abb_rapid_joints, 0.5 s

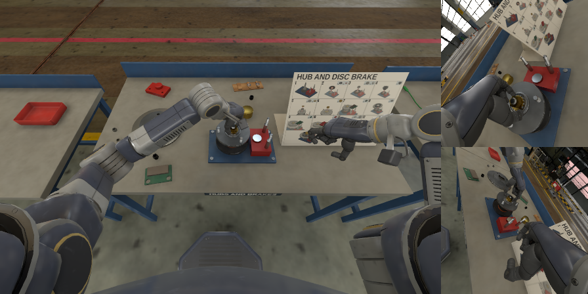R joints 89 54 -66 113 83 -91 -31, 381 -308 208, 0 0 -100, 70 71 1, 28, tips 17 17 107, 16 77 107, 6 43 74, -10 41 66, -21 40 59. L joints 15 55 -68 89 39 -72 21, 515 -47 142, 0 0 -100, -77 64 0, 21, tips 15 -24 124, 14 -76 126, 7 -43 74, -10 -40 65, -21 -39 60. Torso joints 627. Base. Head 0 57. Camera 104 0 655, 54 0 -84, 0 -100 0
T_ROB_R: MoveAbsJ [89.4,54.1,-65.6,113.3,83.0,-91.4,-31.3], vmax, fine, tool0;
T_ROB_R: g_MoveTo 28.0;
T_ROB_R: Set_thumb [16.6,17.0,106.5];
T_ROB_R: Set_index [16.5,76.7,107.2];
T_ROB_R: Set_middle [6.0,43.4,73.9];
T_ROB_R: Set_ring [-9.5,40.5,66.1];
T_ROB_R: Set_little [-21.4,39.6,59.2];
T_ROB_L: MoveAbsJ [15.4,55.0,-67.9,88.8,39.4,-72.1,20.6], vmax, fine, tool0;
T_ROB_L: g_MoveTo 20.7;
T_ROB_L: Set_thumb [14.6,-23.8,124.3];
T_ROB_L: Set_index [13.6,-75.6,125.9];
T_ROB_L: Set_middle [6.6,-43.5,74.0];
T_ROB_L: Set_ring [-10.1,-39.9,65.5];
T_ROB_L: Set_little [-21.4,-38.7,59.6];
Set_torso [627.3];
Set_base [0.0,0.0,0.0];
Set_head [0.1,57.3];

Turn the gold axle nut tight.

T_ROB_R: MoveAbsJ [89.3,54.2,-65.5,113.2,83.0,-91.4,-31.2], vmax, fine, tool0;
T_ROB_R: g_MoveTo 28.4;
T_ROB_R: Set_thumb [16.5,16.7,106.4];
T_ROB_R: Set_middle [6.0,43.5,73.2];
T_ROB_R: Set_ring [-9.5,40.3,65.8];
T_ROB_R: Set_little [-21.2,39.5,58.4];
T_ROB_L: MoveAbsJ [16.6,56.7,-67.0,84.6,43.0,-70.1,16.0], vmax, fine, tool0;
T_ROB_L: g_MoveTo 17.6;
T_ROB_L: Set_thumb [14.8,-24.2,124.8];
T_ROB_L: Set_index [14.8,-68.6,125.3];
T_ROB_L: Set_middle [6.1,-43.5,73.7];
T_ROB_L: Set_ring [-10.2,-39.9,65.3];
T_ROB_L: Set_little [-21.0,-38.7,59.6];
Set_base [-0.1,-0.1,0.0];
